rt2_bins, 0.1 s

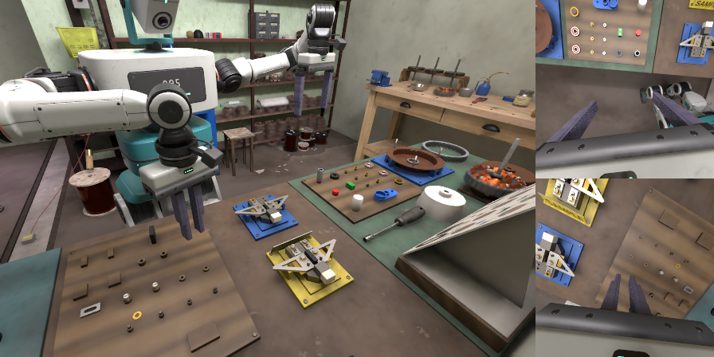R 443 -129 79, 0 1 -100, 9 -100 -1, 19. L 316 401 219, 0 0 -100, 0 -100 0, 128. Base. Camera 832 -282 444, -62 59 -52, 68 74 2

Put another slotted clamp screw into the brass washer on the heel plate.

0 133 108 125 128 128 136 217 128 128 128 128 128 128 0 128 128 128
